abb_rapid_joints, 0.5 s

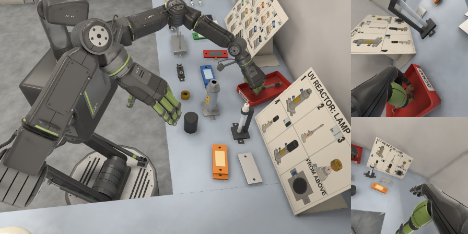R joints 142 46 -84 108 -75 103 -116, 360 -169 416, 0 0 -100, 100 0 0, 96, tips 15 -12 123, 21 106 124, 4 106 125, -13 107 122, -28 104 102. L joints 94 51 -110 70 107 -33 -45, 644 348 28, 28 23 -93, -65 76 -1, 3, tips 15 -35 124, 15 -61 125, 7 -45 64, -10 -43 57, -22 -41 52. Torso joints 306. Base. Camera 524 -582 937, -16 60 -78, 97 25 0
T_ROB_R: MoveAbsJ [142.0,45.7,-83.6,107.6,-74.5,103.0,-115.8], vmax, fine, tool0;
T_ROB_R: g_MoveTo 96.0;
T_ROB_R: Set_thumb [14.9,-12.0,123.1];
T_ROB_R: Set_index [21.1,105.7,124.2];
T_ROB_R: Set_middle [3.9,106.3,125.3];
T_ROB_R: Set_ring [-12.5,106.7,121.6];
T_ROB_R: Set_little [-28.2,104.4,102.2];
T_ROB_L: MoveAbsJ [93.7,51.1,-110.1,69.6,106.8,-32.8,-45.0], vmax, fine, tool0;
T_ROB_L: g_MoveTo 3.2;
T_ROB_L: Set_thumb [14.9,-34.8,123.7];
T_ROB_L: Set_index [15.5,-61.1,124.8];
T_ROB_L: Set_middle [6.6,-44.7,63.8];
T_ROB_L: Set_ring [-10.1,-42.7,57.1];
T_ROB_L: Set_little [-21.5,-41.3,51.7];
Set_torso [305.7];
Set_base [0.0,0.0,0.0];

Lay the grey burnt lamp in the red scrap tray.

T_ROB_L: MoveAbsJ [93.1,50.9,-109.9,69.2,106.8,-32.4,-45.2], vmax, fine, tool0;
T_ROB_L: g_MoveTo 1.1;
T_ROB_L: Set_index [15.5,-60.6,124.8];
T_ROB_L: Set_middle [6.6,-44.8,63.9];
T_ROB_L: Set_ring [-10.3,-42.8,57.1];
T_ROB_L: Set_little [-21.1,-41.3,51.7];
